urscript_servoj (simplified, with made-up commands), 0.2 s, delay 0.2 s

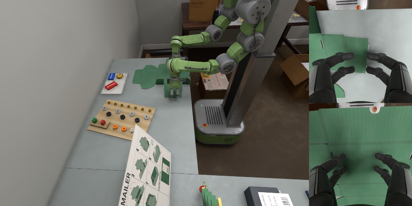R joints -27 -16 48 65 139 121 76, 424 -25 16, 1 0 -100, 1 100 0, 70, tips 18 -43 145, 18 43 145, -18 43 145, -18 -43 145. L joints 12 -16 42 78 139 135 30, 435 237 38, 0 -15 -99, 0 99 -15, 25, tips 18 21 131, 18 -21 131, -18 -21 131, -18 22 131. Torso joints 716. Base. Camera 450 1085 852, 11 -67 -73, -99 -7 -8
right: servoj([-0.4630, -0.2717, 0.8452, 1.1422, 2.4178, 2.1099, 1.3213])
right: rq_move(113)
right: set_thumb([0.018, -0.043, 0.145])
right: set_index([0.018, 0.043, 0.145])
right: set_middle([-0.018, 0.043, 0.145])
right: set_ring([-0.018, -0.043, 0.145])
left: servoj([0.2133, -0.2767, 0.7312, 1.3659, 2.4200, 2.3487, 0.5188])
left: rq_move(204)
left: set_thumb([0.018, 0.021, 0.131])
left: set_index([0.018, -0.021, 0.131])
left: set_middle([-0.018, -0.021, 0.131])
left: set_ring([-0.018, 0.022, 0.131])
set_torso([0.716])
set_base([0.000, 0.000, 0.0000])

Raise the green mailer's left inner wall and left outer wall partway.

right: servoj([-0.4640, -0.2587, 0.8165, 1.1274, 2.4340, 2.0779, 1.3394])
right: rq_move(109)
right: set_thumb([0.018, -0.043, 0.146])
right: set_index([0.018, 0.045, 0.146])
right: set_ring([-0.018, -0.033, 0.146])
left: servoj([0.2238, -0.1927, 0.6020, 1.3079, 2.5230, 2.1728, 0.6054])
left: rq_move(203)
left: set_index([0.018, -0.021, 0.130])
left: set_middle([-0.018, -0.021, 0.130])
set_torso([0.715])
set_base([0.000, 0.000, -0.0001])
